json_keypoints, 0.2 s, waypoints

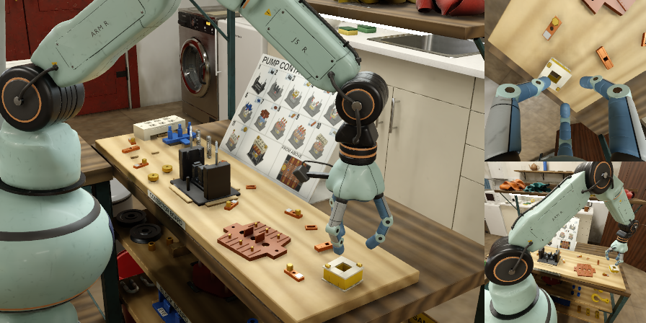R 372 -423 96, 0 1 -100, 95 31 0, 53, tips 0 -35 146, 30 17 146, -30 17 146. Base. Camera -238 -1069 589, 48 79 -37, 86 -52 0
{"arm": {"points": [371.7, -423.8, 215.5, 336.9, -434.1, 95.4, 406.4, -411.7, 95.6], "thumb": [0.0, -34.6, 146.1], "index": [29.9, 17.2, 146.4], "middle": [-29.8, 17.1, 146.2]}, "base": [0.0, 0.0, 0.000]}

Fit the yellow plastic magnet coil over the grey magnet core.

{"arm": {"points": [372.4, -434.1, 211.4, 337.7, -446.4, 91.5, 407.3, -423.6, 91.3], "index": [30.1, 17.5, 146.5], "middle": [-29.7, 16.7, 146.0]}}
